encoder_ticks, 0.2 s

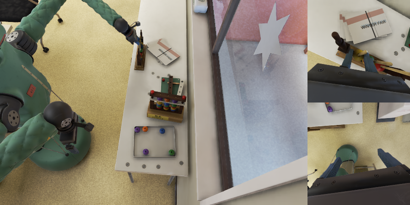R joints 7 118 20 128 128 -92 42, 470 -402 385, 0 0 -100, 0 -100 0, 110. L joints 107 68 -111 118 62 -63 63, 776 389 100, 57 4 -82, 8 -100 0, 33. Torso joints 456. Base. Camera 731 -736 1221, 7 49 -87, 99 -10 3
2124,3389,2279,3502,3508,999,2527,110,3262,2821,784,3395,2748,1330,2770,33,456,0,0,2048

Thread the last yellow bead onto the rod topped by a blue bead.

2124,3389,2279,3502,3508,999,2527,110,3259,2820,784,3395,2746,1332,2772,0,456,0,0,2048
